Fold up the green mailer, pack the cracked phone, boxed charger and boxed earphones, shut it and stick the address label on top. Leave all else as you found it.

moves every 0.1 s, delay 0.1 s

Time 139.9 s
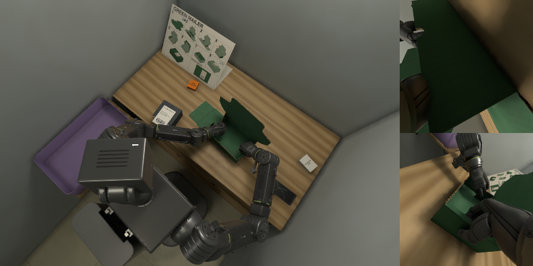C572 R564791317499600505435496575008t512526604i519547603m505547602r491536545l482535543e559743230 L536794358530547583407496536000t510468603i515458604m505458605r492464547l482465543e430755336

Rt501510497i500502500m500502501
Rt501509498i501502501m500503501
R499515499t501508498
R499515499t501507499i500501501m500502501
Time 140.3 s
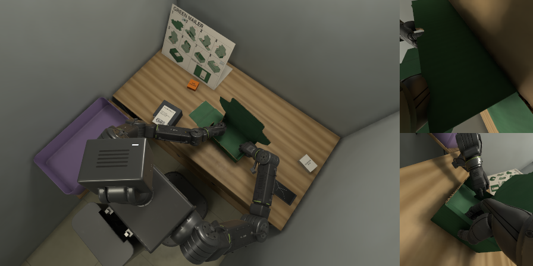C572 R564792317499600505435496576013t512524604i520550604m505550603r491536544l482535543e559743230 L536794358530547583407496536000t510468603i515458604m505458605r492464547l482465543e430755336

Ri500501500r500500503
Rt501507499
Rm500501500r500500504l500500501
hold
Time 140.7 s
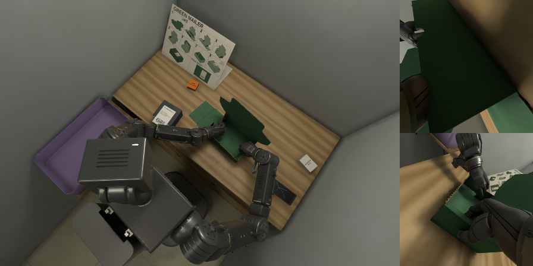C572 R564792317499600505435495576016t512523604i520551604m505552604r491536544l481535543e559743230 L536794358530547583407496536000t510468603i515458604m505458605r492464547l482465543e430755336

Rt501507498
Rr500500505l501499501
Rt501512497i500498499m500498499
R499514499t503526491i499491497m500491497r500499506l501499502
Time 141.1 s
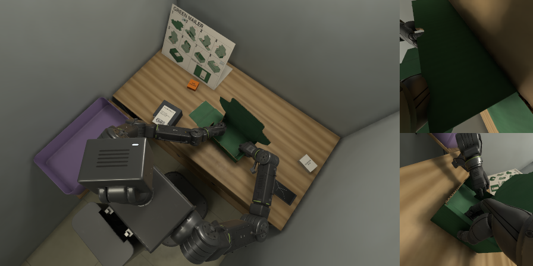C572 R564792317499600505435495576016t512523604i520551604m505552604r492536544l482534544e559743230 L536794358530547583407496536000t510468603i515458604m505458605r492464547l482465543e430755336

Rt505538480i498484493m499485492r500500505l501500501
R499515499t506541476i497484492m499485492r500500503l500501500
Rt507542475i497486493m499487493l500501499
Rr500500502l500501498
